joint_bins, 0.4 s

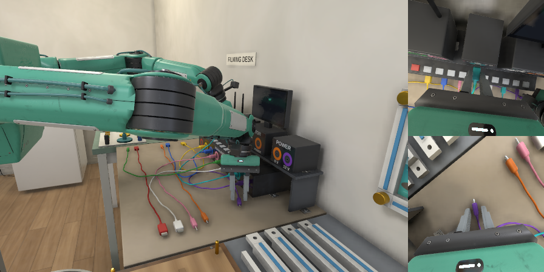R joints 88 29 -106 72 -93 88 -20, 680 -257 22, -12 -26 -96, -90 43 -1, 26. L joints 96 8 -101 68 -103 71 -116, 762 -20 156, 41 0 -91, -1 -100 0, 17. Torso joints 613. Camera 360 -805 400, 34 89 -29, 94 -35 1

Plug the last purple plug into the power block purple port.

125 126 128 124 127 126 127 60 126 124 129 117 130 127 121 0 128
